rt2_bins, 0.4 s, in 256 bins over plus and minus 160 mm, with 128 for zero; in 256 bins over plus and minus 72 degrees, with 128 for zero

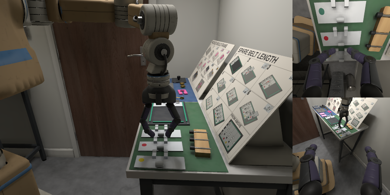R 314 -101 242, 27 85 -45, 96 -29 4, 126, tips 0 -74 146, 0 74 147. L 449 270 63, 0 0 -100, 94 34 0, 29, tips 0 23 146, 0 -23 147. Camera 623 -168 347, -41 85 -34, 91 42 -6

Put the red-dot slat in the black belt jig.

0 128 128 128 128 128 128 0 128 128 128 128 128 128 128 128 125 129 128 129 195 128 128 128 128 128 128
